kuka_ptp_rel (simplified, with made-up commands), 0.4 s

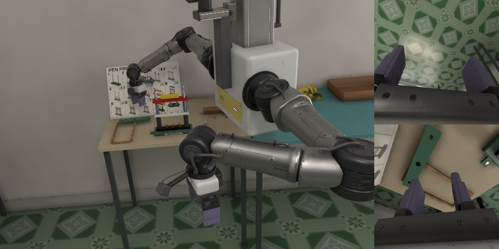R joints 51 95 -78 84 -83 64 -44, 318 -703 892, -1 0 -100, -52 85 1, 45. L joints 66 89 -62 130 93 -93 41, 340 420 1049, 0 0 -100, 0 -100 0, 94. Torso joints 342. Base. Camera 545 1091 1628, -23 -86 -45, -95 30 -8

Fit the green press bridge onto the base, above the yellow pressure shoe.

R: PTP_REL {A1 -0.44, A2 -8.61, A3 1.33, A4 -13.98, A5 0.89, A6 1.14, A7 17.27}
